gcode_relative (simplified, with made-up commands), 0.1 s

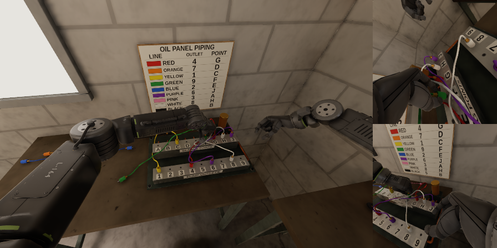R 512 -298 177, -27 60 -75, 96 21 -17, 17, tips 13 19 105, 13 60 105, 5 37 62, -8 34 56, -18 33 50. L 583 -93 95, 24 13 -96, -45 89 1, 4, tips 12 -28 104, 13 -52 106, 6 -37 55, -8 -35 49, -18 -34 45. Base. Head 0 42. Camera 138 -2 570, 74 0 -67, 0 -100 0

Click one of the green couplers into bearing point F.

T1 G91 G1 X0.0 Y0.0 Z0.0 A0.0 B0.0 C0.0 S17.7
T2 G91 G1 X-0.9 Y0.9 Z0.0 A-0.5 B-0.5 C0.0 S0.0
T2 M100 (thumb) 0.0 -2.0 -1.0
T2 M100 (index) 0.0 3.0 -1.0
